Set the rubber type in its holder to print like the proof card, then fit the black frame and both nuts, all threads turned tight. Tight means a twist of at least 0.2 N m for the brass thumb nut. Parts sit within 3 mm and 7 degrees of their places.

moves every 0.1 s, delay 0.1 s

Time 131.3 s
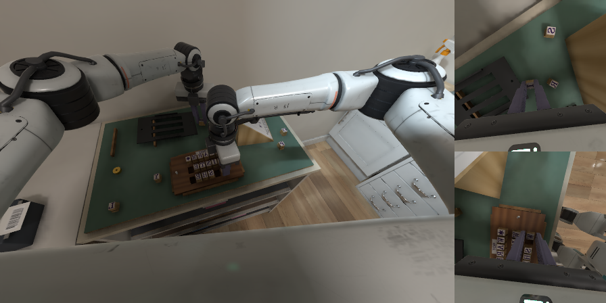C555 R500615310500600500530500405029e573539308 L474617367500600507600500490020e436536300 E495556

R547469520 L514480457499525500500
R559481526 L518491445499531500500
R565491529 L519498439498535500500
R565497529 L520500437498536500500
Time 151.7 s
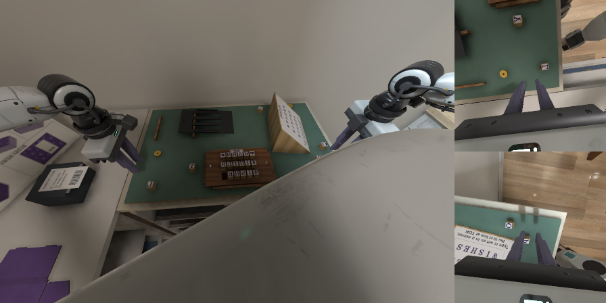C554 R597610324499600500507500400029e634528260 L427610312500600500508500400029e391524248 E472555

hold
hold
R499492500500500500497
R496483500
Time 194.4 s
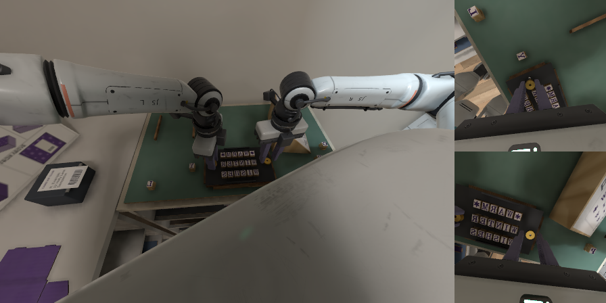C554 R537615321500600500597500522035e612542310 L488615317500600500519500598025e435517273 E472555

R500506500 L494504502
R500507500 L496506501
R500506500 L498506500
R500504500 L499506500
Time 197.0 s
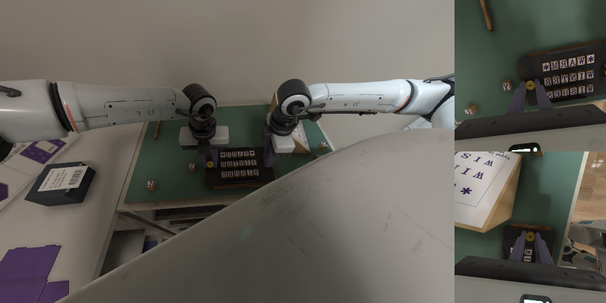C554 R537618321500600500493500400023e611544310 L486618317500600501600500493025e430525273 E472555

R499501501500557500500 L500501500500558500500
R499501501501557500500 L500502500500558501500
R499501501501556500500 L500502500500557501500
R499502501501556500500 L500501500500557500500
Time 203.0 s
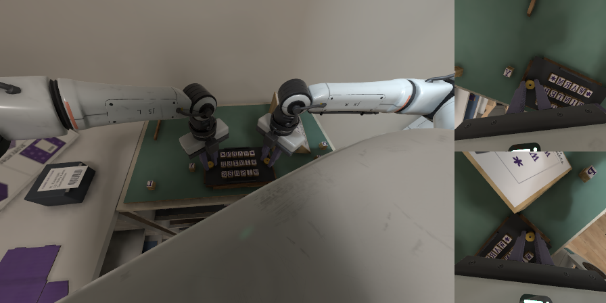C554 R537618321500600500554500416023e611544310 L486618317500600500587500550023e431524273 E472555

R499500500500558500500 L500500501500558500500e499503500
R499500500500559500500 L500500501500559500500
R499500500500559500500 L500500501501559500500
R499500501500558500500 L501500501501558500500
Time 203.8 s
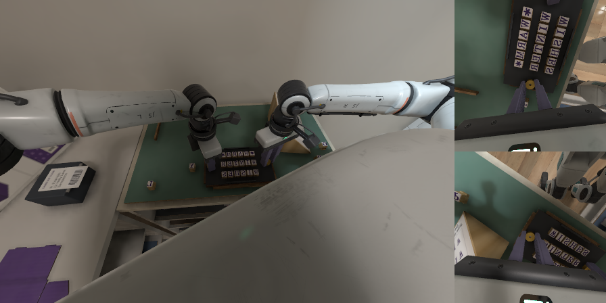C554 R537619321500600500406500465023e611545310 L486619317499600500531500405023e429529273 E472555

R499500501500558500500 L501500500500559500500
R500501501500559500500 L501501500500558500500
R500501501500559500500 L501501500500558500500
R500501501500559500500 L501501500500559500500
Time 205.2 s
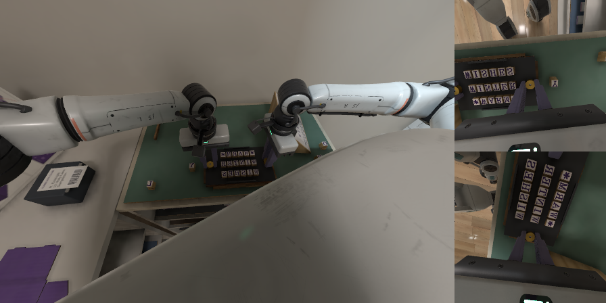C554 R537618321500600500482500598023e612546309 L486618318500600500401500486023e428532273 E472555

hold
L500500500
hold
R500500500 L500500501
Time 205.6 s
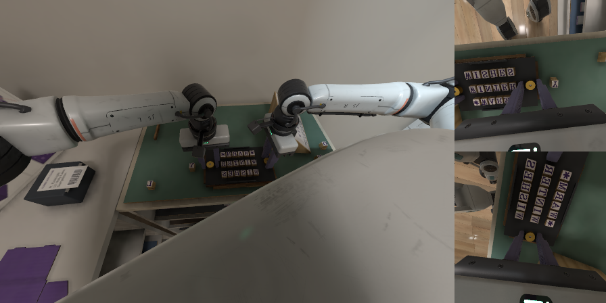C554 R537619321500600500482500598035e612546309 L486618317500600500401500486035e428532273 E472555

R500499500500498500500 L500500501500497500500
R500499500500488500500 L500500500500487500500
R500500500500474500500 L500500500500475500500e501495500
R500500500500459500500 L500500500500460500500
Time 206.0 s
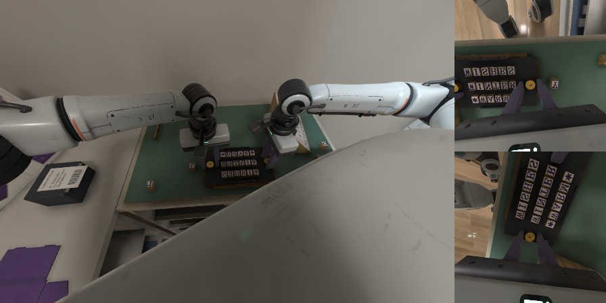C554 R537618321500600500474500597035e612546309 L486619317500600500402500478035e428532273 E472555

R500500500500448500500 L500500500500448500500
R500500500500443500500 L500500500500442500500
R500500500501442500500 L500500500500441500500
R500500500501442500500 L500500500500442499500
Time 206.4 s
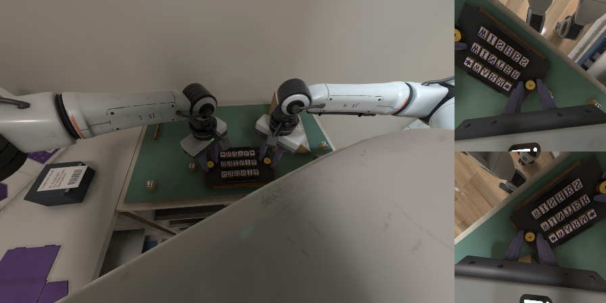C554 R537618321500600499416500555035e611546310 L486618317500600500442500419035e429530273 E472555

R500500500500442500500e500495501 L500500500500442499500
R500500500500441500500 L500500500500441500500
R501500500500441500500 L500500500500441500500
R501500500500442500500 L500500500500442500500
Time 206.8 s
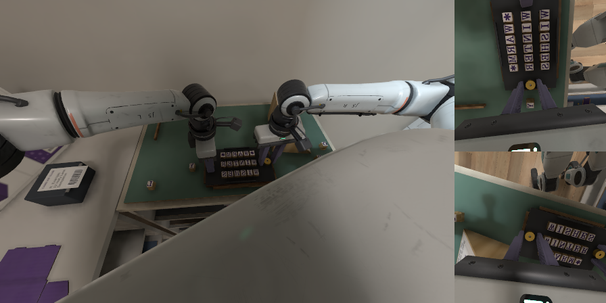C554 R537619321500600500405500470035e611545310 L486619317500600500527500404035e429529273 E472555

R500500500500442500500 L500500500500442500500e502494500
R499500500500442500500 L500500500500442500500
R500500500500442500500 L500500500500442500500
R500500500500441500500 L500500500500441500500
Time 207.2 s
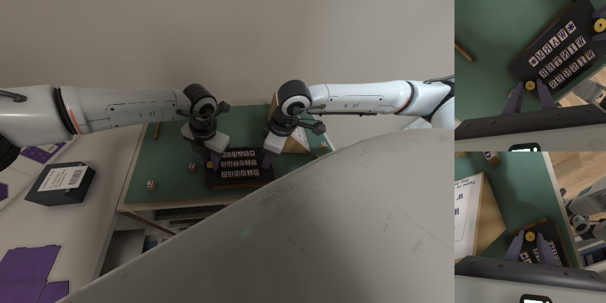C554 R537619321500600500463500407035e611545310 L486619317500600500592500460035e430527273 E472555

R500500500500441500500 L500500500500441500500
R500500500500442500500 L500500500500442500500e504491500
R500500500500442500500 L500500500500442500500
R500500500500442500500 L500500500500442500500
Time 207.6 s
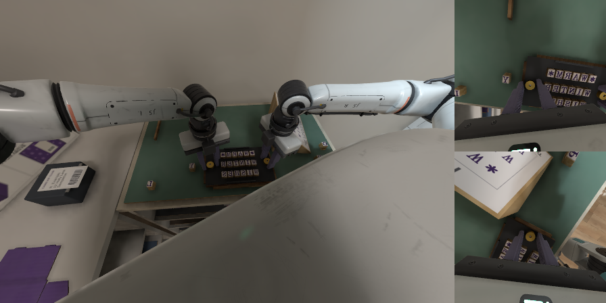C554 R537619321500600500549500413035e612544310 L486619317500600500589500546035e431524273 E472555

R500500500500442500500 L500500500500442500500
R500500500500442499500e500496502 L500500499500441500500
R500500500500443499500 L500500500500443500500
R499500500500454500500 L500500500500454500500
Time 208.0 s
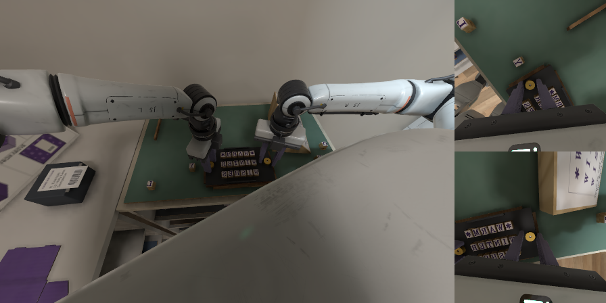C554 R537619321500600500599500483035e611543310 L486619317500600500520500598035e433521273 E472555

R500500500500467500465 L500500500500467500465
R501500500500482500500 L501499500500482500500
hold
R500500500
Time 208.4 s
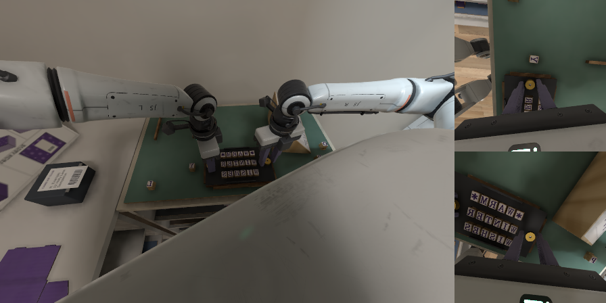C554 R537619321500600500594500534028e611543310 L486619317500600500469500595025e435519273 E472555

R500500500500502500500 L499500500500503500500
R500500500500512500500 L499500500500513500500
R500500500500526500500 L500500500500525500500
R500500500500541500500 L500500500500540500500
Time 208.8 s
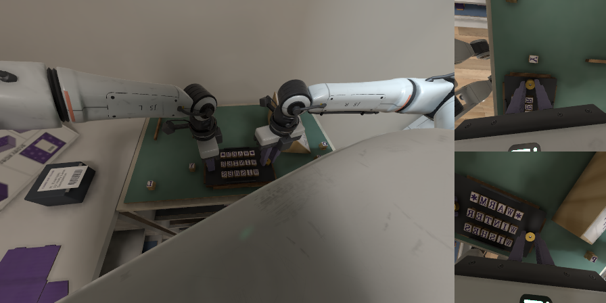C554 R537619321500600500596500528024e611543310 L486619317500600500476500597024e434519273 E472555

R500500500500552500500 L500500500500552500500
R500500500500557500500 L500500500500558500500
R499500500500559500500 L500500500500559500500
R499500500500559500500 L500500500500558500500
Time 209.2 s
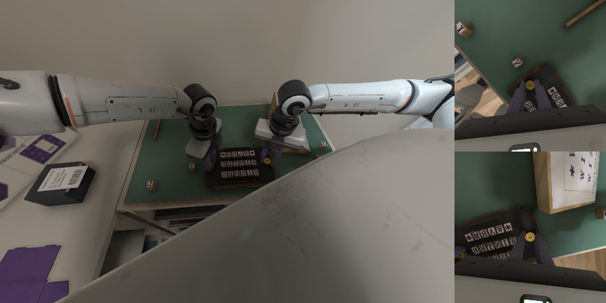C554 R537619321500600500590500456024e611544310 L486619317500600500547500588023e432522273 E472555

R499500500500558500500e500499501 L500500500500558500500
R500500500500558501500 L500500500500559500500
R500500500500559501500 L500501500500559500500
R500500500500559500500 L500501500500558500500
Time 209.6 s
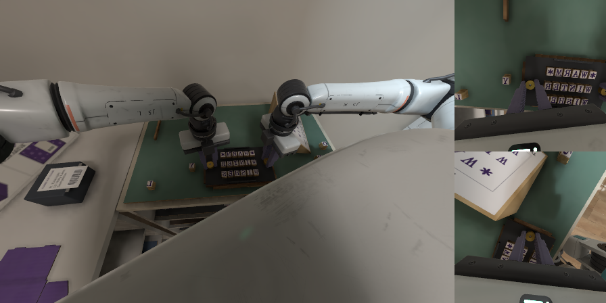C554 R537619321500600500523500403023e611544310 L486619317500600500598500519023e431525273 E472555

R500500500500558500500 L500501500500558500500
R500500500500558500500 L500501500500559500500e500501500
R500500500500559500500 L500501500500559500500
R500500500500559500500 L500501500500558500500
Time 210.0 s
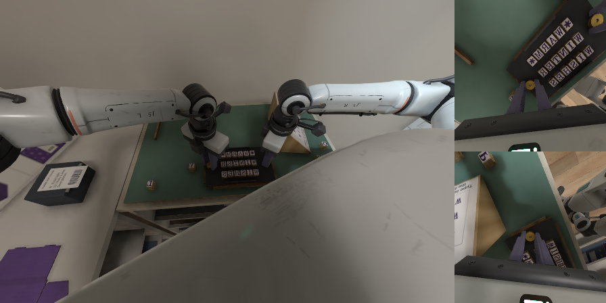C554 R537619321500600500439500421023e612545310 L486619317500600500577500436023e430527273 E472555

R500500500500558500500 L500501500500558500500
R500500500500558500500e498498501 L500501500500559500500
R500500500500559500500 L500501500500559500500
R500500500500559500500 L500501500500558500500
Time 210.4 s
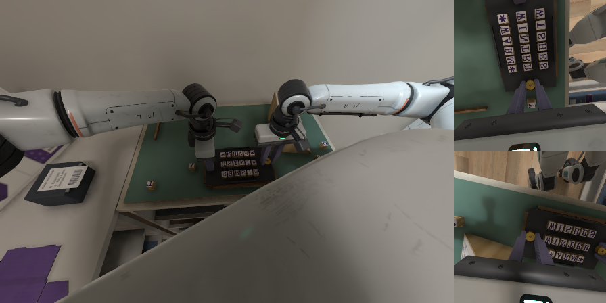C554 R537619321500600500400500498023e611545309 L486619317500600500499500400023e429529273 E472555

R500500500500558500500 L500501500500558500500
R500500500500558500500 L500501500500559500500
R499500500500557500500 L500501500500557500500
R499501500500546500500 L500501500500546500500
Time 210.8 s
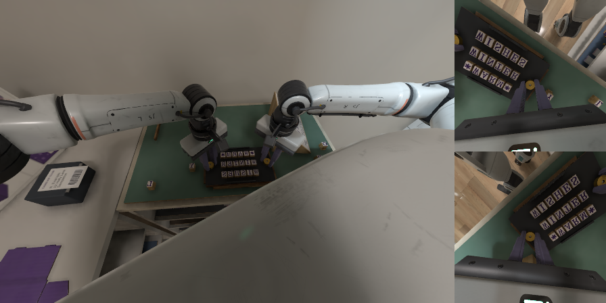C554 R537619321500600500435500576023e612546309 L486619317500600500421500438023e429532273 E472555

R499501500500533500500 L500501500500533500500
R499500500500518500500 L500501500500518500500
hold
hold
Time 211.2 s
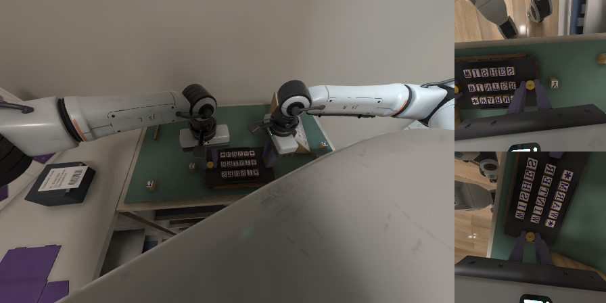C554 R537619321500600500482500598023e611547309 L486619317500600500401500485023e428532273 E472555

R499500500500500500512 L500501500500500500512
hold
hold
hold
hold
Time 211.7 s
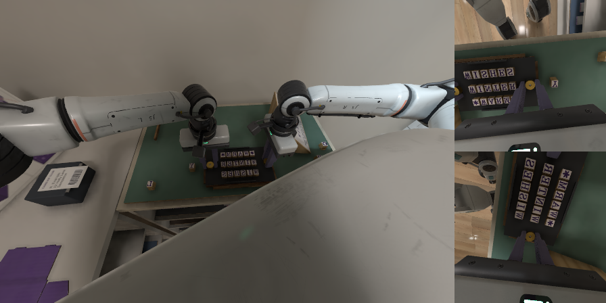C554 R537619321500600500483500599026e611547309 L486619317500600500401500487035e428533273 E472555

hold
R501501500500498500500 L501499501501497500500
R501501500500487500500 L500499501500487500500
R500500500500474500500 L500500500500475500500
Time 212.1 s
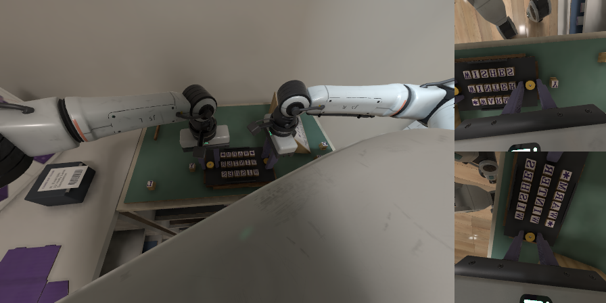C554 R537619321500600500482500598035e611547309 L486619317500600500401500485035e428532273 E472555

R500499500500459500500 L500500500500460500500
R500500500500448500500 L500500500500448500500
R500500500500443500500e499495502 L500500500500442499500e500494501
R500500501500442500500 L500500500500441499500
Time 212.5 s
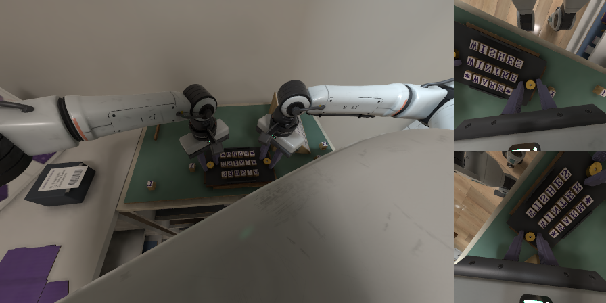C554 R537619321500600500431500572035e612546309 L486619317499600500425500434035e429532273 E472555

R500500501500441500500 L500500499500442500500
R500500499500441500500 L501500500500442500500
R500500499500442500500 L500500500500442500500
R500500500500442500500 L500500500500441500500
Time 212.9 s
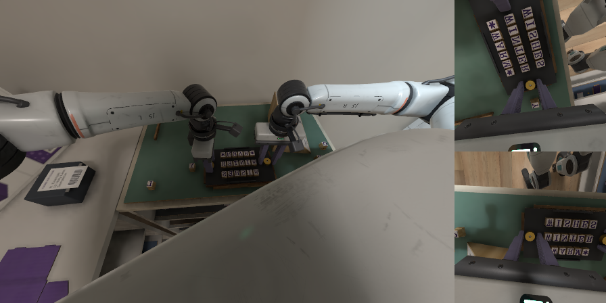C554 R537619321500600500400500491035e611545310 L486619317500600500505500400035e429530273 E472555

R500500500500441500500 L500500500500441500500
R500500500500441500500 L500500500500442500500
R500500500500442500500 L500500500500442500500
R500500500500442500500 L500500500500441500500e503492500
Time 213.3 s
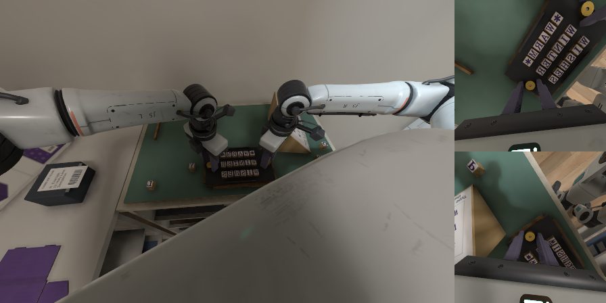C554 R537619321500600500444500417035e611545310 L486619317500600500580500441035e430528273 E472555

R500500500500441500500 L500500500500441500500
R500500500500441500500e500495501 L500500500500442500500
R500500500500442500500 L500500500500442500500
R500500500500442500500 L500500500500442500500
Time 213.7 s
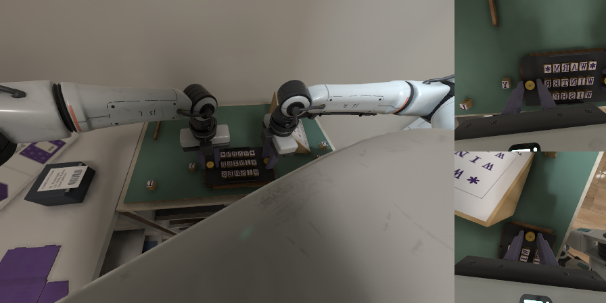C554 R537619321500600500529500404035e611544310 L486619317500600500597500525035e431525273 E472555

R500500500500442500500 L500500500500442500500
R500500500500441500500 L500500500500441500500
R500500500500441500500 L500499500500441500500
R500500500500444500500 L500500499500444500500
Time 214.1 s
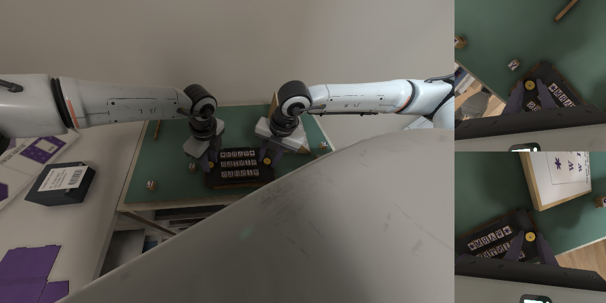C554 R537619321500600500593500462035e612544310 L486619318500600500541500591035e433522273 E472555

R500499500500454499500 L500500500500454500500
R500499500500467499465 L500500500500467500465
R500500500500482500500 L500500500500483500500
L500500500500495500500
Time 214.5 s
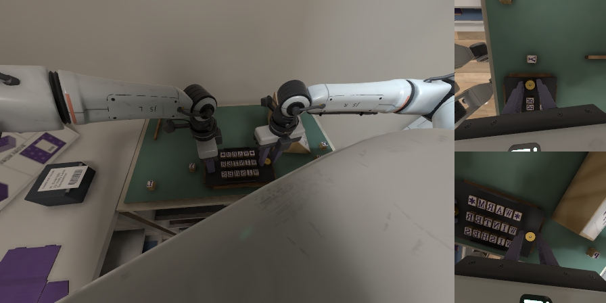C554 R537619321500600500595500530035e611544310 L486619318500600500473500596035e434520273 E472555

L500500500500499500500
hold
hold
R500500500500502500500 L500500500500502500500
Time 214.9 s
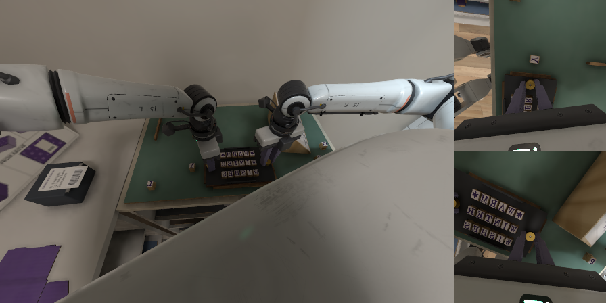C554 R537619321500600500594500535024e611544310 L486619317500600500468500595024e434519273 E472555

R500500500500512500500 L500500500500513500500
R500500500500526500500 L500500500500526500500
R500500500500541500500 L500500500500541500500
R500500500500552500500 L500500500500552500500
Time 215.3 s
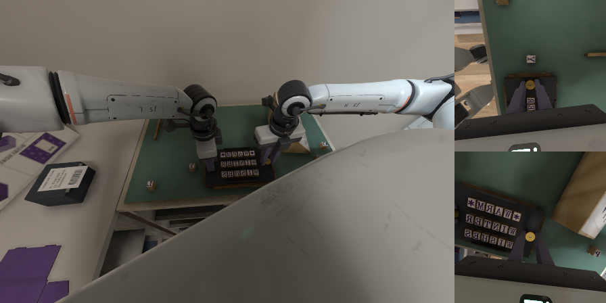C554 R537619321500600500599500516024e611544310 L486619317500600500488500599024e434520273 E472555

R500500500500557500500e500497501 L500500500500557500500
R500500500500558500500 L500500500500558500500
R500500500500559500500 L500500501500558500500
R500500500500559500500 L500500501500559500500
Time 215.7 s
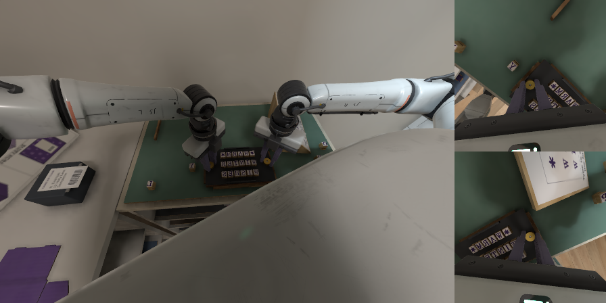C554 R537619321500600500578500438024e611543310 L486619317500600500565500576024e432524273 E472555

R499501500500558500500 L500500501500559500500
R499501500500558500500 L501500500500558500500
R500501500500559501500 L501500500500558500500
R501501500500559500500 L500500500500559500500e499502500
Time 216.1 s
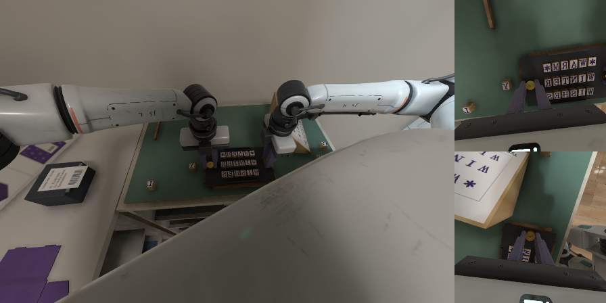C554 R537619321500600500501500400024e611545310 L486619318499600500600501497023e431527273 E472555

R501501500500558500500 L500500500500559500500
R500501500500558500500 L500500500500558500500
R500501500500559500500 L500500500500558500500
R500501500500559500500e499498501 L500500500500559500500
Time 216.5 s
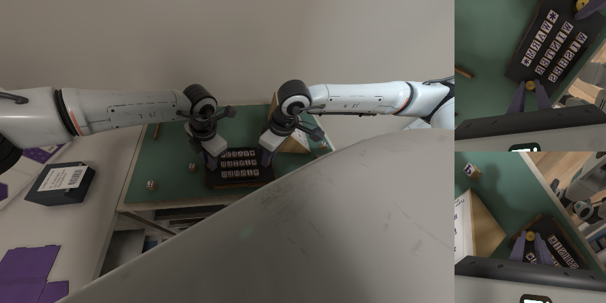C554 R537619321500600500423500436023e611545310 L486619317500600500561501421023e430528273 E472555

R500501499500558500500 L500500500500559500500
R500501499500558500500 L500500500500558500500
R500501499500559500500 L500500500500558500500
R499501499500559500500 L500500500500559500500
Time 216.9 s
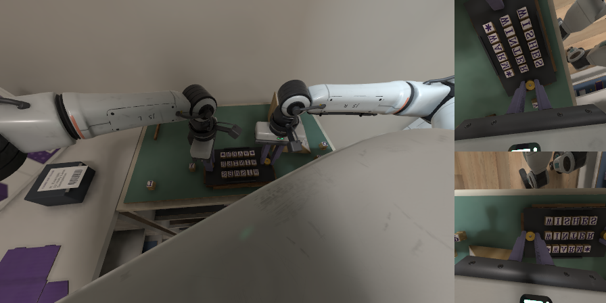C554 R537619321500600500402500519023e612545309 L486619317500600500477500403023e429531273 E472555

R499501499500558500500 L500500501500559500500
R499501499500556500500 L500500501500556500500
R499501500500546500500 L500500501500546500500
R499501500500533501500 L500500501500533500500
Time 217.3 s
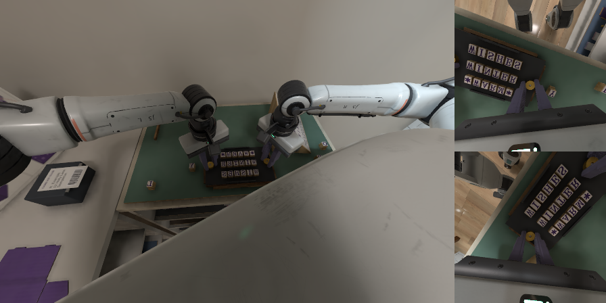C554 R538619321500600500453500588023e611546309 L486619317500600500410500456023e428532273 E472555

R499501500500518501500 L500500501500518500500
hold
hold
R499501500500499500512 L500500501500500500512
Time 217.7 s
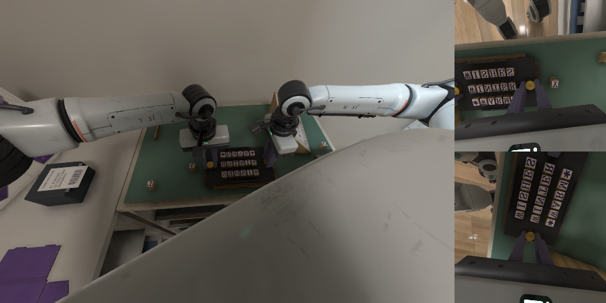C554 R538619321500600500482500598023e612546309 L486619317500600500401500486023e428533273 E472555

hold
hold
hold
R499500500500498500500 L500500500500497500500
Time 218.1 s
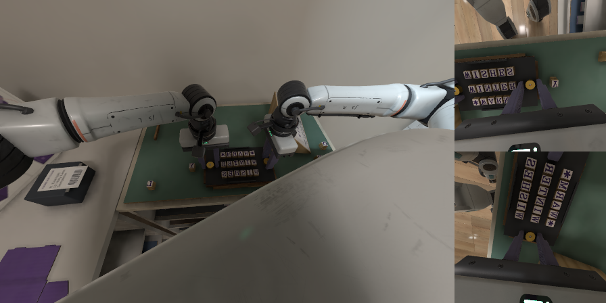C554 R537619321500600500482500598035e611547309 L486619317500600500401500487035e428533273 E472555

R499500500500488500500 L500500500500487500500
R500500501500475500500 L500500500500475500500
R500499501500459500500 L500500500500459500500e501494500
R500499500500447500500 L500500499500447500500
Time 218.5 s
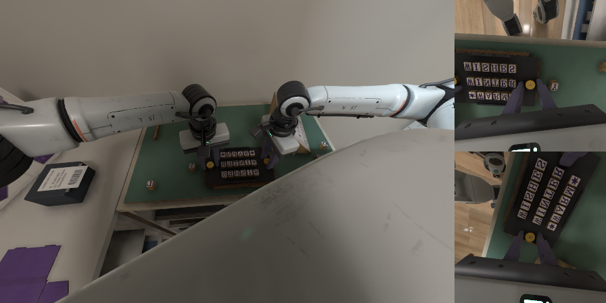C554 R537619321500600500463500593035e611547309 L486619318500600500406500467035e428533273 E472555

R500500500500443500500 L500500500500443500500
R500500500500442500500 L500501500500442500500
R500500500500441500500e501495501 L500500500500442500500
R500500500500441500500 L501500499500442500500
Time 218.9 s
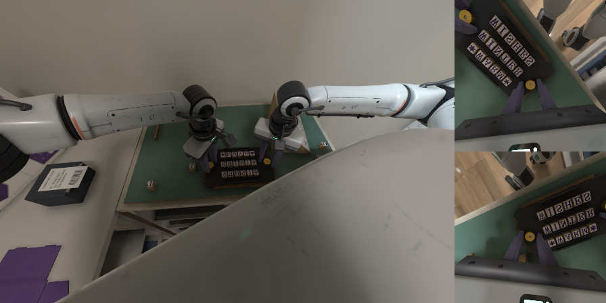C554 R537619321500600500406500535035e611546309 L486619318500600500461500408035e429531273 E472555

R500500500500442500500 L501500500500441500500
R501500500499442500500 L500500500500441499500
R500500500500441500500 L500500500500442499500e501493500
R500500500500441500500 L499500500500442500500
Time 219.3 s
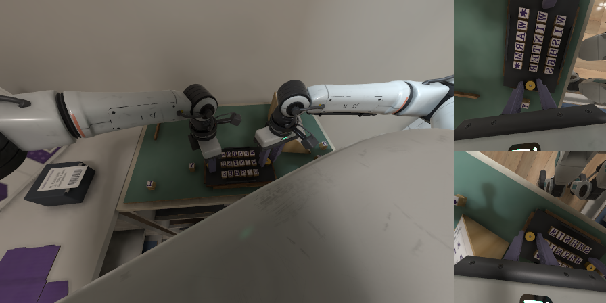C554 R537619321500600500414500449035e611545310 L486619317500600500547500412035e429529273 E472555

R500500500500442500500 L500499500500442500500
R500500500500442500500 L500500500500442500500
R500500500500441500500 L500500500500441500500
R500500500500441500500 L500500500500441500500
